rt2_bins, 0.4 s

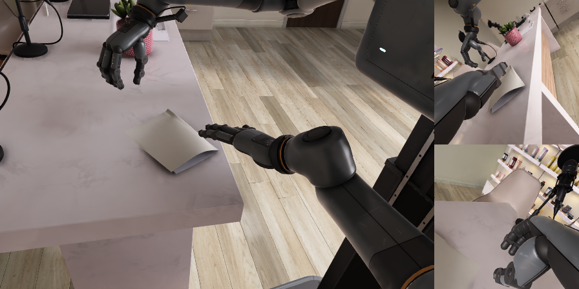R 476 -438 1045, 6 16 -99, 90 43 12, 33, tips 17 22 124, 26 71 125, 6 72 125, -15 72 121. L 296 -155 973, 14 -28 -95, -33 89 -31, 26, tips 58 -103 74, 33 -138 102, 6 -153 102, -22 -144 97. Camera 554 279 1419, -33 -72 -62, -93 35 9

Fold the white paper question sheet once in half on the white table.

0 128 128 128 128 128 128 166 128 128 128 128 128 128 128 128 128 128 128 128 124 152 132 125 133 123 185 128 128 128 128 128 128 128 128 128 128 128 128
